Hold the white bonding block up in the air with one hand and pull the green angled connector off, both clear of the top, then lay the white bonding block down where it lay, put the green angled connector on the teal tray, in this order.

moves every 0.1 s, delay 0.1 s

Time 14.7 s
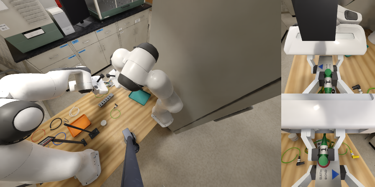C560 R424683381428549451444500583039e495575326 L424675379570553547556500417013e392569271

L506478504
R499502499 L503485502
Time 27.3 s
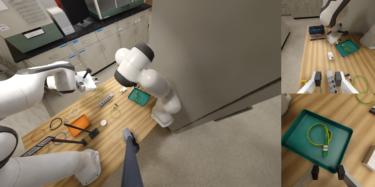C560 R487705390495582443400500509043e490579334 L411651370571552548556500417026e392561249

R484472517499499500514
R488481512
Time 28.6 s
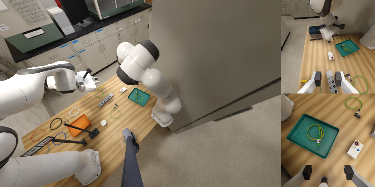C560 R480694397495582443400500508064e494576334 L411651370571552548556500417026e392561249

done
